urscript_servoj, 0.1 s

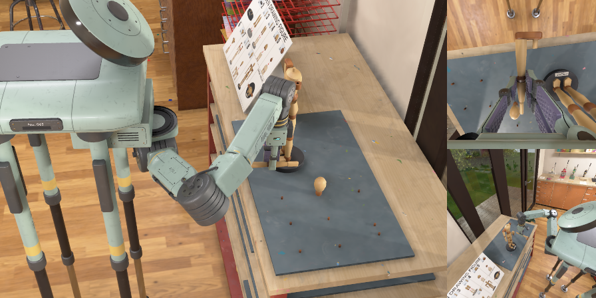R joints 73 107 -61 125 -58 102 -120, 553 -27 126, -1 1 -100, 0 100 1, 16. Torso joints 619. Base. Camera 353 -1294 1293, 4 75 -66, 100 -4 1
servoj([1.2704, 1.8656, -1.0676, 2.1819, -1.0137, 1.7835, -2.0920])
rq_move(221)
set_torso([0.619])
set_base([0.000, 0.000, 0.0000])

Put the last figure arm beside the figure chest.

servoj([1.2406, 1.8737, -1.0892, 2.1042, -0.9444, 1.8111, -2.0729])
rq_move(238)
set_base([0.000, 0.000, 0.0001])
